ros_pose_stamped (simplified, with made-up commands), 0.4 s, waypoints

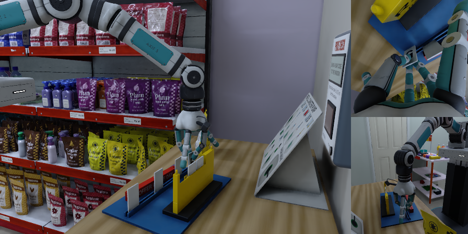R 726 202 71, 1 0 -100, -93 37 -1, 2, tips 0 -8 147, 109 -36 133, 7 8 148, -6 7 149, -109 -36 132. Base. Camera 844 -617 380, -20 96 -22, 98 21 0
pose: {position: {x: 0.7256, y: 0.2016, z: 0.0714}, orientation: {x: -0.562, y: 0.827, z: -0.001, w: 0.004}}
gripper: {position: 0.0024}
thumb: {thumb_x: 0.0000, thumb_y: -0.0080, thumb_z: 0.1472}
index: {index_x: 0.1089, index_y: -0.0356, index_z: 0.1328}
middle: {middle_x: 0.0069, middle_y: 0.0079, middle_z: 0.1483}
ring: {ring_x: -0.0058, ring_y: 0.0070, ring_z: 0.1491}
little: {little_x: -0.1095, little_y: -0.0357, little_z: 0.1323}
base: {forward: 0.0000, left: 0.0000, turn_left: 0.000}

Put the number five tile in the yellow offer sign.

pose: {position: {x: 0.7256, y: 0.2019, z: 0.1257}, orientation: {x: -0.562, y: 0.827, z: -0.001, w: 0.005}}
gripper: {position: 0.0000}
thumb: {thumb_x: 0.0000, thumb_y: 0.0026, thumb_z: 0.1416}
index: {index_x: 0.1003, index_y: -0.0325, index_z: 0.1394}
middle: {middle_x: 0.0006, middle_y: 0.0010, middle_z: 0.1422}
ring: {ring_x: 0.0018, ring_y: -0.0026, ring_z: 0.1426}
little: {little_x: -0.1010, little_y: -0.0327, little_z: 0.1392}
